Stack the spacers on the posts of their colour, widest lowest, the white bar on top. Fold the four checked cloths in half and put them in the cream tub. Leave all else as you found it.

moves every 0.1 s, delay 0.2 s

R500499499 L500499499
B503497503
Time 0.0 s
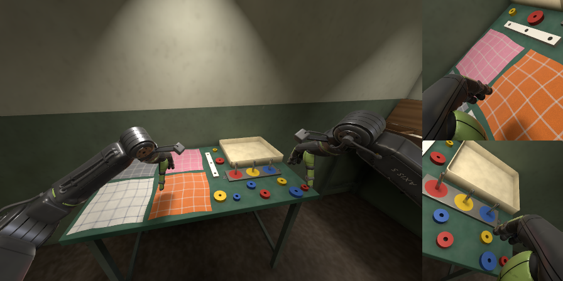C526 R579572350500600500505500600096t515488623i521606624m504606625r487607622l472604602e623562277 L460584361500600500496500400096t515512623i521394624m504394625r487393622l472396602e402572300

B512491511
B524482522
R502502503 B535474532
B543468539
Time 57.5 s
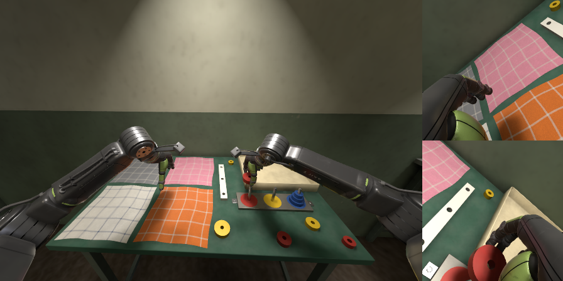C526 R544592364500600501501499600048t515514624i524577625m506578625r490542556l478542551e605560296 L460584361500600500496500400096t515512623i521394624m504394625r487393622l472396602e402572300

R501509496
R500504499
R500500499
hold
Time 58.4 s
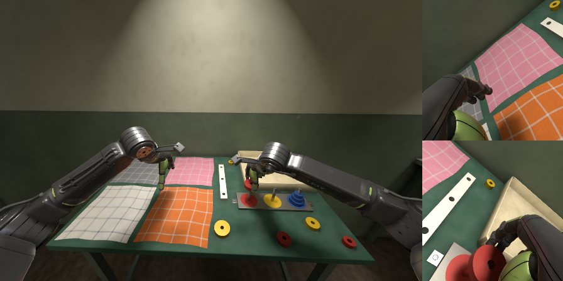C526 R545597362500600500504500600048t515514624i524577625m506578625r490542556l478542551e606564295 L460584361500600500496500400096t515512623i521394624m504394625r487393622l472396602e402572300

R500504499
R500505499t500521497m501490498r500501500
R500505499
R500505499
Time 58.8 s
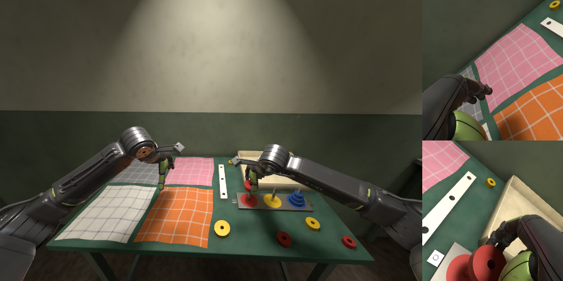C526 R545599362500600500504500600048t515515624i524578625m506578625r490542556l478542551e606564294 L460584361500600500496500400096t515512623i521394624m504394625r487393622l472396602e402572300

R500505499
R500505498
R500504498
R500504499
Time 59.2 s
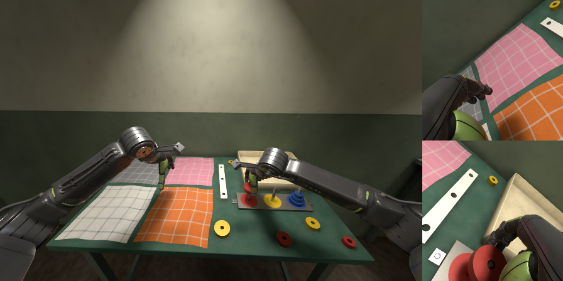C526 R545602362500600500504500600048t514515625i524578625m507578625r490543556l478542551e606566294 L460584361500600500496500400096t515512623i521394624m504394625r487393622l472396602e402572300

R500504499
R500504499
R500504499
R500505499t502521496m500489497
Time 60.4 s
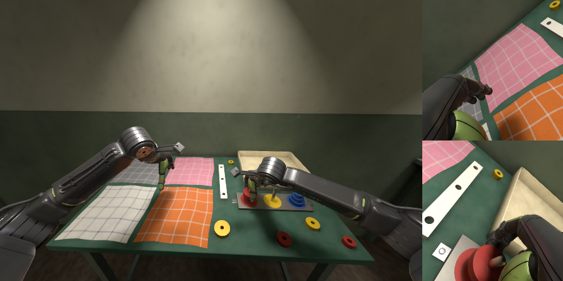C526 R545609362500600500504500600048t514515624i524578625m507578625r490543556l478542551e606569293 L460584361500600500496500400096t515512623i521394624m504394625r487393622l472396602e402572300

R500505499
R500504499
R499504499
R499504498
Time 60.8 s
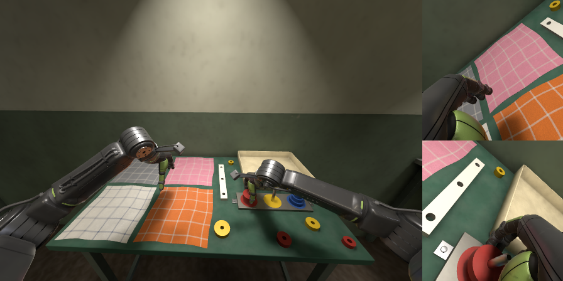C526 R545612362500600500504500600048t516515624i524578625m507578625r490543556l478542551e606570293 L460584361500600500496500400096t515512623i521394624m504394625r487393622l472396602e402572300

R500504498
R500505499
R499505499
R499504499
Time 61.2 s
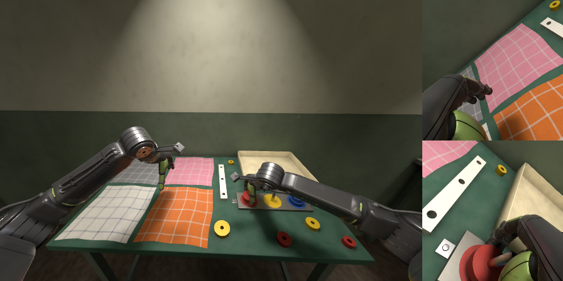C526 R545614362500600500504500600048t516515624i524578625m507578625r490543556l478542551e606571293 L460584361500600500496500400096t515512623i521394624m504394625r487393622l472396602e402572300

R500504498
R500505498
R499504499
R500498499
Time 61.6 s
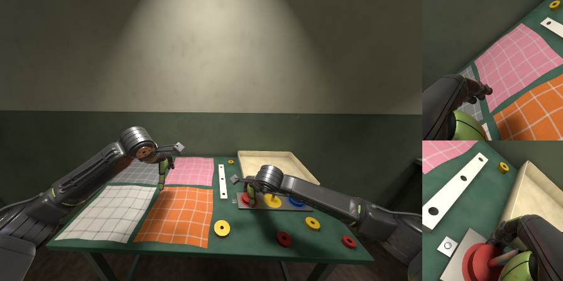C526 R545616362500600500504500600048t516515624i524577625m507578625r490543556l478542551e606572293 L460584361500600500496500400096t515512623i521394624m504394625r487393622l472396602e402572300

R500498499500500500500
hold
hold
hold
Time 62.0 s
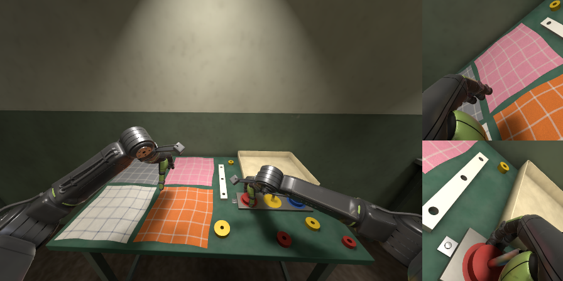C526 R545616362500600500505500600048t516515624i524577625m507578625r490543556l478542551e606572293 L460584361500600500496500400096t515512623i521394624m504394625r487393622l472396602e402572300

hold
R499499498t501519497i498490499m500491498
Rt500509499i499495499m500496499
Rt500499500i500501500m500501500
Rt500497500i500502500m500502500
Rt501495500i500504500m500504500
R500499499t500491500i500509500m500509500r500499502l500499501
Rt500493500m500509500r500499504l501498505
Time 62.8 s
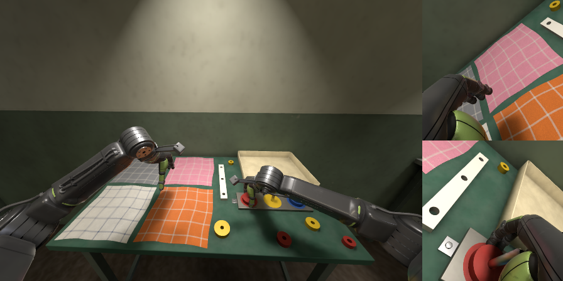C526 R545616362500600500505500600054t515512624i524580625m507581625r490543556l478542551e606572293 L460584361500600500496500400096t515512623i521394624m504394625r487393622l472396602e402572300

Rt499496500i500505500m500507500r501497505l500499504
Ri500501500m500504500r500499506l500500504
R500494499l501499504
R500486499m499501500r500501503l501499504
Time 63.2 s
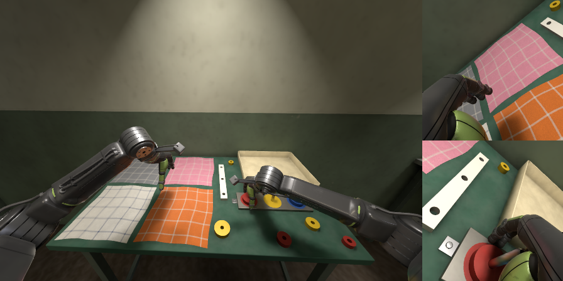C526 R545616362500600500505500600069t515505624i524588625m507590625r490540561l478540555e606572293 L460584361500600500496500400096t515512623i521394624m504394625r487393622l472396602e402572300

R500478499t500501500m500498500r500500502l501499503
R501473499m500497500r500500502
R500471499
R500470499r500499501
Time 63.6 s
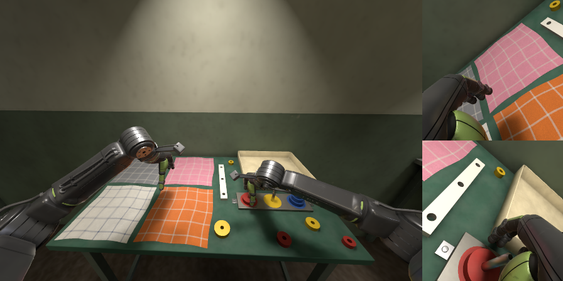C526 R545608362500600500505500600068t515506624i524588625m506589625r490541565l479539559e607569293 L460584361500600500496500400096t515512623i521394624m504394625r487393622l472396602e402572300

R500474499
R500478499
R500486499
hold
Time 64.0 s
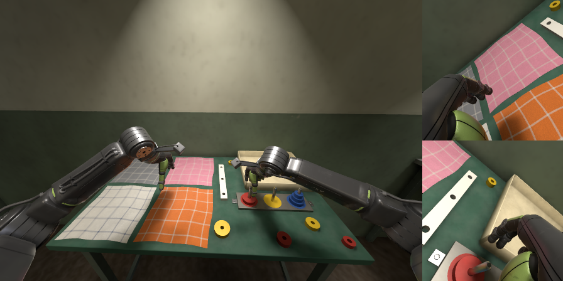C526 R545597362500600500505500600067t515506624i524588625m506588625r490540566l479539559e606564295 L460584361500600500496500400096t515512623i521394624m504394625r487393622l472396602e402572300

hold
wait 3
R500500500
hold
hold
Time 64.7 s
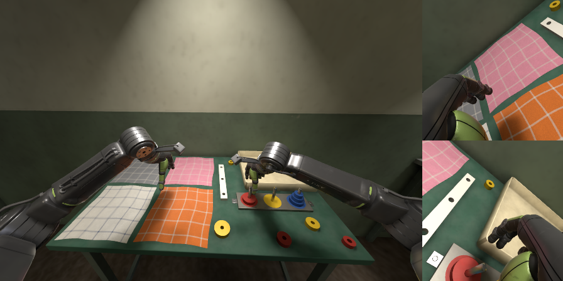C526 R545596362500600500505500600067t515506624i524588625m506588625r490540566l479539559e606563295 L460584361500600500496500400096t515512623i521394624m504394625r487393622l472396602e402572300

hold
R504498492t500505500i500494500m500495500
R508498484
R512498477m500495500
R514498472t500503500m500499500
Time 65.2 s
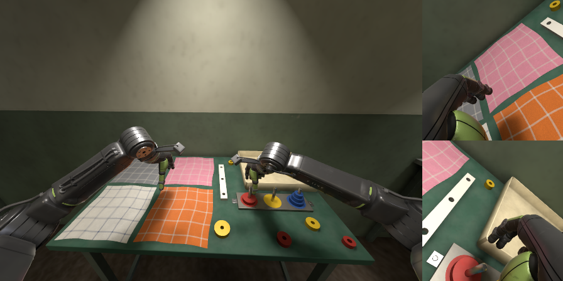C526 R546596360500600500505500600062t515508624i524585625m506586625r490540566l479539559e608563293 L460584361500600500496500400096t515512623i521394624m504394625r487393622l472396602e402572300

R516498469t500509499i499495500m500496499r500501498l500500499
R517498466500500499500t500503500i500498500m500498500r500501500l500500501
R518498463t500499500i500501500m500499500l500500501
R519498461r500500501l500500501
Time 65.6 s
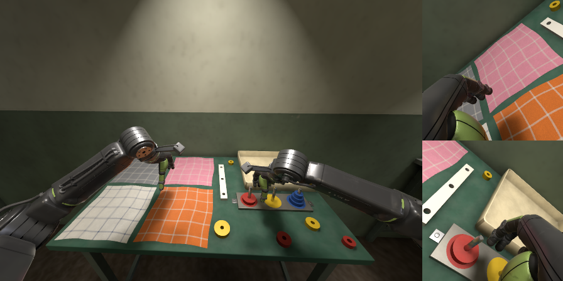C526 R552596348500600501505499600051t515515624i523580625m506581625r490540565l479539559e617563284 L460584361500600500496500400096t515512623i521394624m504394625r487393622l472396602e402572300

R519499461m500501500
R519502462
R516511467
R512521475
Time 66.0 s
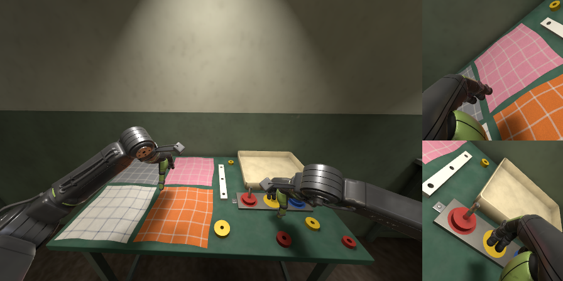C526 R560596332500600501505499600054t515512624i524582625m506581625r490541566l479539560e627562270 L460584361500600500496500400096t515512623i521394624m504394625r487393622l472396602e402572300

R507527485
R503528493
R500525498500499500500
R499519499
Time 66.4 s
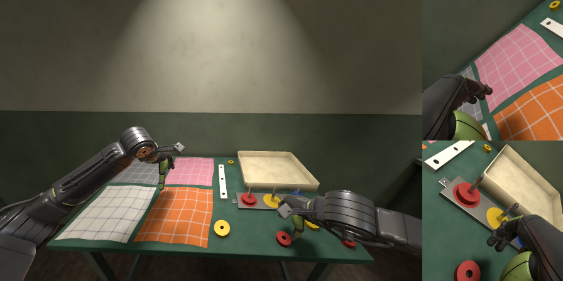C526 R564605323500600500505500600055t515512624i524582625m506582625r490541566l479539560e631565262 L460584361500600500496500400096t515512623i521394624m504394625r487393622l472396602e402572301

R500510499
hold
hold
hold
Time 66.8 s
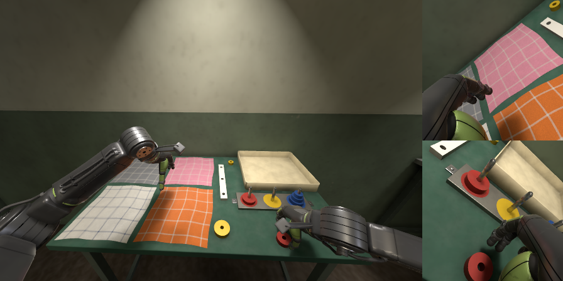C526 R564613323500600500504500600055t515512624i524582625m506582625r490541566l479539560e631567261 L460584361500600500496500400096t515512623i521394624m504394625r487393622l472396602e402572300

hold
hold
R499498500
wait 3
R499500499
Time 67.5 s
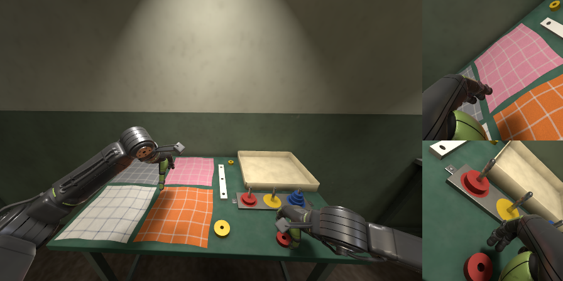C526 R564612323501600500504500600055t515512624i524582625m506582625r490541566l479539560e631567261 L460584361500600500496500400096t515512623i521394624m504394625r487393622l472396602e402572300

R499502499
R499504499
R500505500500501501500
R500505500
R500505499
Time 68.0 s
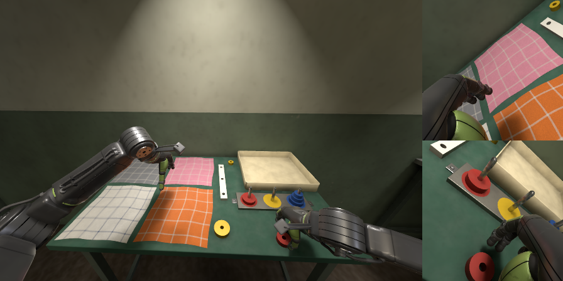C526 R564614323500600500504500600055t515512624i524582625m506582625r490541566l479539560e631567261 L460584361500600500496500400096t515512623i521394624m504394625r487393622l472396602e402572300

R499505499
R499505499
R499505499
R500505499
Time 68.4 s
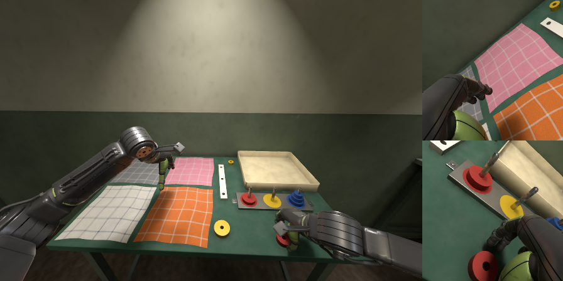C526 R564617323500600500505500600055t515512624i524582625m506582625r490541566l479539560e630568261 L460584361500600500496500400096t515512623i521394624m504394625r487393622l472396602e402572300

R500504499
R500504499
R499504499
R499503499
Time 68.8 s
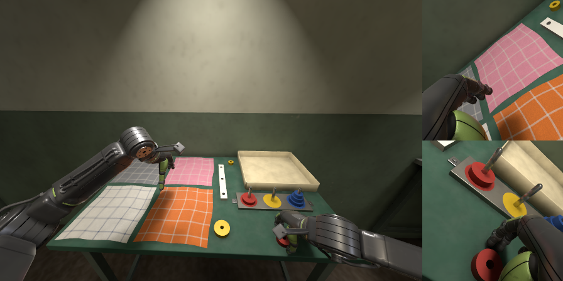C526 R564619323500600500505500600055t515512624i524582625m506582625r490541566l479539560e630569261 L460584361500600500496500400096t515512623i521394624m504394625r487393622l472396602e402572300

R500499499
hold
Rm500500501
hold
hold
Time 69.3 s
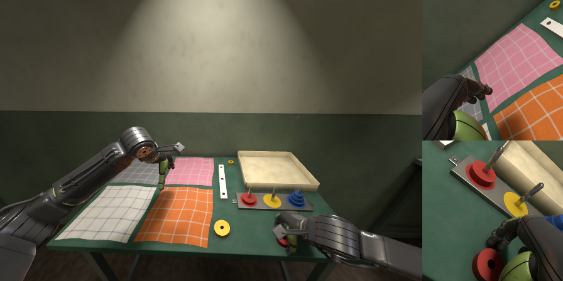C526 R564619323500600500505500600055t515512624i524582625m506582625r490541566l479539560e630569261 L460584361500600500496500400096t515512623i521394624m504394625r487393622l472396602e402572300

hold
Rt500505500i500495500m500495500
hold
R499499499t500505500i500495500m500495500
Rt500504500i500495500m500494500
Rt500504500i500495500m500494500
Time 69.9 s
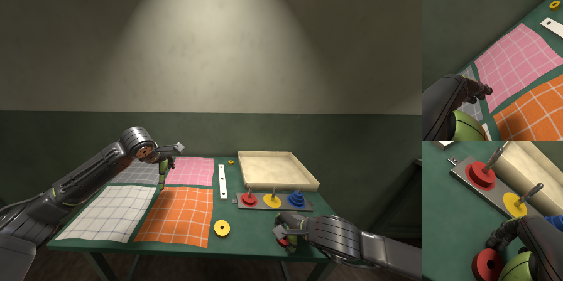C526 R564619323500600501505499600048t515516624i524578625m506579626r490541566l479539560e630569261 L460584361500600500496500400096t515512623i521394624m504394625r487393622l472396602e402572300

Rt500504500i500495500m500494500
Rt500499500i500495500m500494500
Rt500500499i500499500m500499499
Rt500509498i499497499m500496498r500500499l500500499
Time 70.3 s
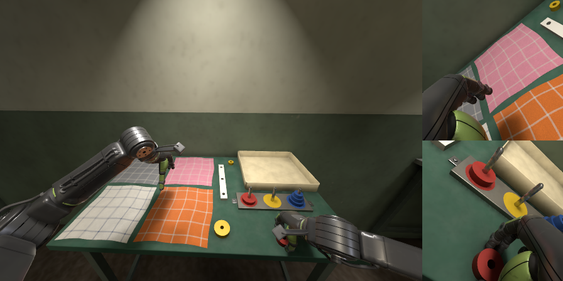C526 R564619323500600500505500600040t515519624i524573625m506574626r490541566l479539560e630569261 L460584361500600500496500400096t515512623i521394624m504394625r487393622l472396602e402572300

Rt501518497i499495499m500494498r500500497l501500497
Rt502522495i499492498m499491497
Rt502520496i499491498r500500497l501501497
Ri499490498m500489497r500500497l501500497
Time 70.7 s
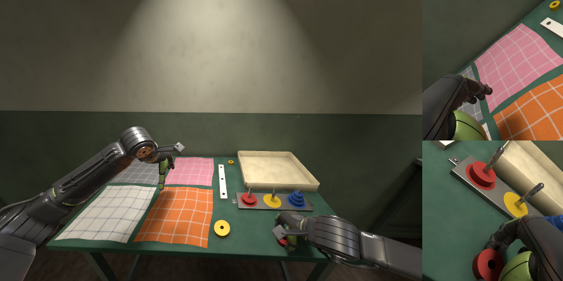C526 R564619323500600500505500600037t515521624i523572625m506573625r490541564l479539558e630569261 L460584361500600500496500400096t515512623i521394624m504394625r487393622l472396602e402572300

hold
Rr500500497l500500498
R500497499r500500497l500500498
R500491499
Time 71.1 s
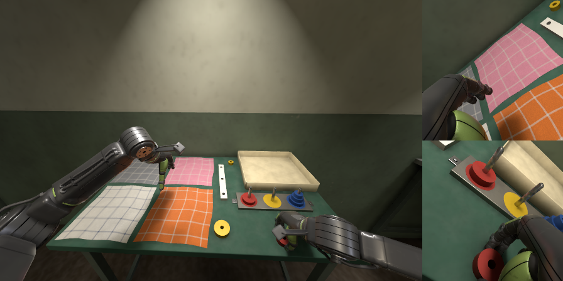C526 R564619323500600500505500600036t515520624i524571625m507572625r490540561l479539555e630569261 L460584361500600500496500400096t515512623i521394624m504394625r487393622l472396602e402572300

R499485500m499490497r500501497l500501498
R498480502
R497477504
R495475510
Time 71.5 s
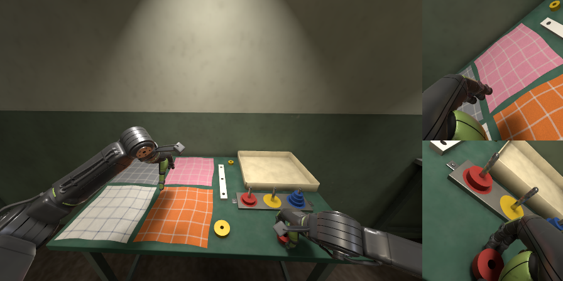C526 R564614323500600500505500600036t515520624i524571625m506572625r490541557l479540552e630568262 L460584361500600500496500400096t515512623i521394624m504394625r487393622l472396602e402572300

R492476515r499501499l500501499
R489477520
R487478523
R486478525500500499500
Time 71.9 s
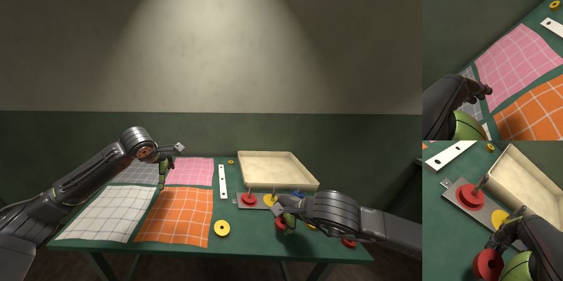C526 R561604330500600500505500600036t515520624i524572625m506572625r490542556l478541551e627566269 L460584361500600500496500400096t515512623i521394624m504394625r487393622l472396602e402572300

R486479526
R485480527
R484483528
R485487528
